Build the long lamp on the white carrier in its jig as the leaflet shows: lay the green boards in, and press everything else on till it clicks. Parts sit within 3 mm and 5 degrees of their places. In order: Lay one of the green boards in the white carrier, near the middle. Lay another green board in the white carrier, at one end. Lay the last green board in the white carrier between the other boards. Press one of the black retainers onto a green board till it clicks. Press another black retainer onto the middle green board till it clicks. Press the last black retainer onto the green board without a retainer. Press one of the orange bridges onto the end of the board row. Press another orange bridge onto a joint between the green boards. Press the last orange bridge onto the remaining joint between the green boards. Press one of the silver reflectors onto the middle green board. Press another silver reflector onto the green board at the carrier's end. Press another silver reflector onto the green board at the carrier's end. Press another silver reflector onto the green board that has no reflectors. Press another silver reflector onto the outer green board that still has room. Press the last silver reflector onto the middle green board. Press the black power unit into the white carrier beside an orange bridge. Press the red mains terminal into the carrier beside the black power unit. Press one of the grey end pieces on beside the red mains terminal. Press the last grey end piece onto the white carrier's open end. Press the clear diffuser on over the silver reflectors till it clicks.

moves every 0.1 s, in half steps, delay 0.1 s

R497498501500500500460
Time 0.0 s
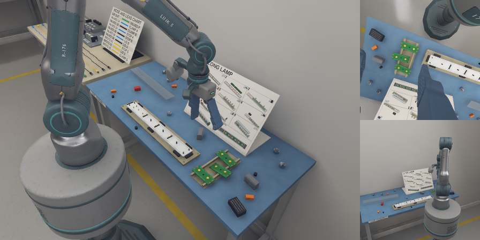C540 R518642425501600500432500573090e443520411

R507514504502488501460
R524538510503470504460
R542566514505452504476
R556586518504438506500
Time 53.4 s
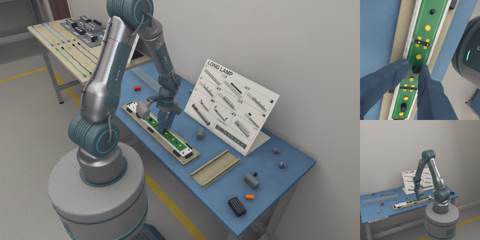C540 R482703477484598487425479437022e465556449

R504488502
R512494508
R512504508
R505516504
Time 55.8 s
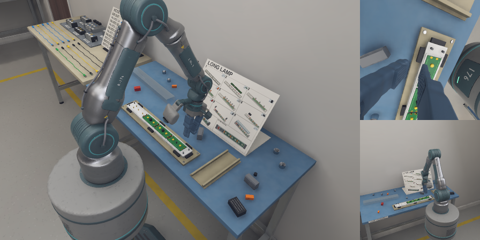C540 R515696459483598487425479437022e478556436

R595504437
R595504437
R597506438
R597508438
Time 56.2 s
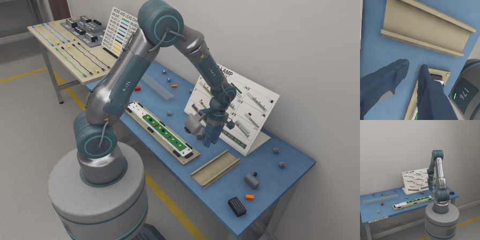C540 R536697445483598487425479437022e489561430

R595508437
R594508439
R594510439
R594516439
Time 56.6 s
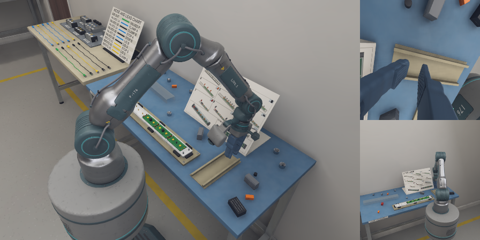C540 R557699431483598487425479437022e501569424

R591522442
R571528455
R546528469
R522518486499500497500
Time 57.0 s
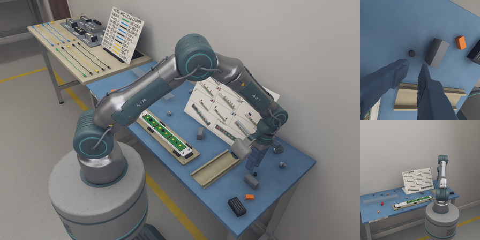C540 R576704419483598487425478437022e513581418

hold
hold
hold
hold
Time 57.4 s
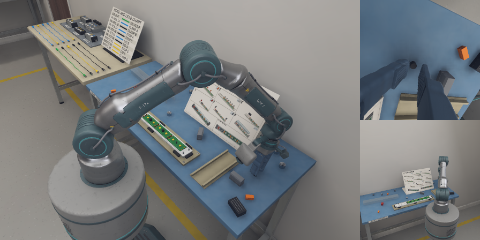C540 R579706417484598487425479437022e515584417

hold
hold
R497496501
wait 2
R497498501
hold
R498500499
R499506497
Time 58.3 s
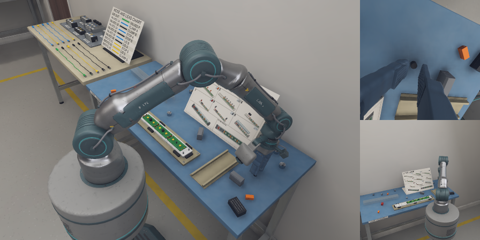C540 R579706417484598486425479437022e515584417

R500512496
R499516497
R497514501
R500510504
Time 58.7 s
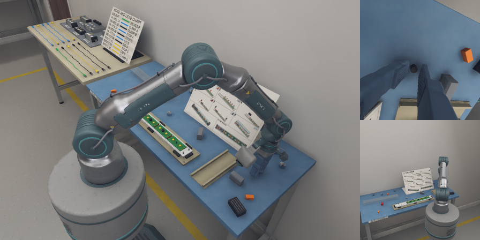C540 R580710417484598487425479437022e517586417

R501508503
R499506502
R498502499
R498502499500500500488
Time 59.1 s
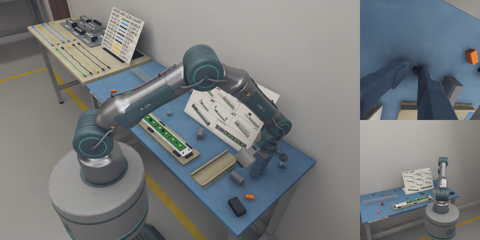C540 R580712417484598487425479437022e518588417

hold
hold
hold
R496500500
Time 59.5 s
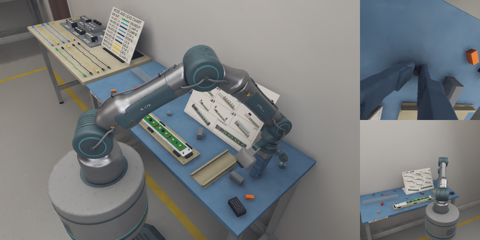C540 R580712418484598487425479437012e518588417

hold
R496500500500500500497
hold
hold
R496486498
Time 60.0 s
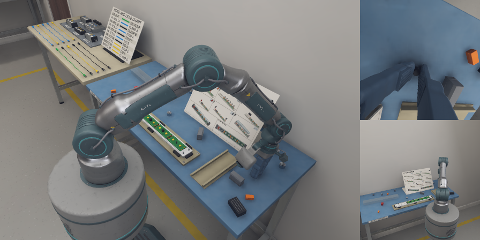C540 R580712418484598486425479437012e518588417

R496472498
R496454500
R492448503
R474452512
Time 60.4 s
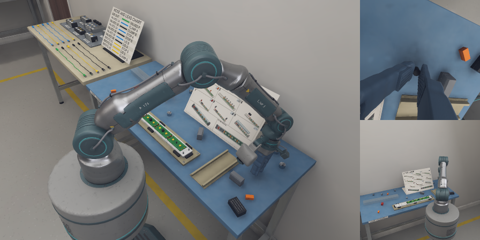C540 R580705417484598487425479437012e516585417

R448464524
R421472539
R400478549
R390484551
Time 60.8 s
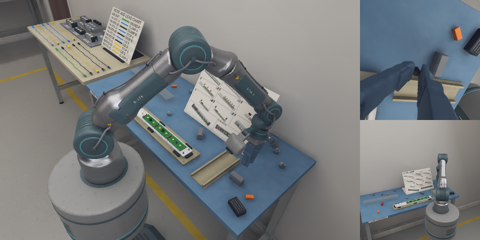C540 R567699424484598486425479437012e508575419

R388488552
R390490553
R390492553
R390494553
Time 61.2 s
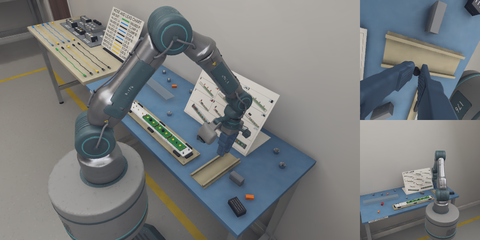C540 R544696435485598486425479437012e494564425

R390494553
R390496553
R390500553
R390504553
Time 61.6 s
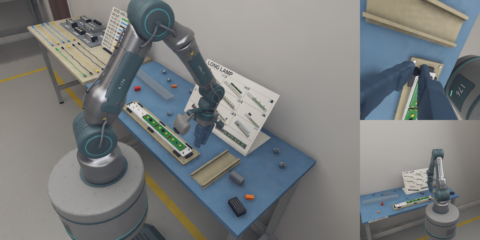C540 R520696447485598486425479437012e481556430

R393510550
R416520539
R445526526
R472518513
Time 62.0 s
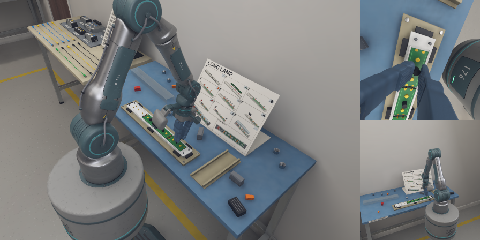C540 R500699456485598486425479437012e472554436

hold
hold
R500498500
hold
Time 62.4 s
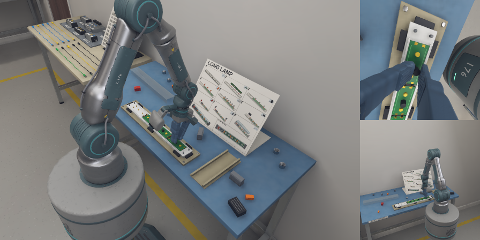C540 R498701457484598487425479437012e473555438

hold
R501504498
R504510497
R500510500
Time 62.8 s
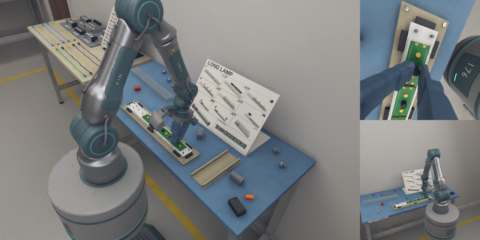C540 R498702457484598487425479437012e473555438

R496504505
R496498503
R502498501
R500500496
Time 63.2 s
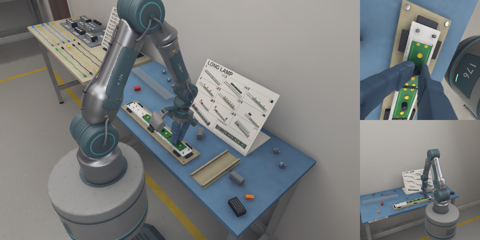C540 R499703458484598487425479437012e474556439

R496500494
R495502496
R498502499
hold
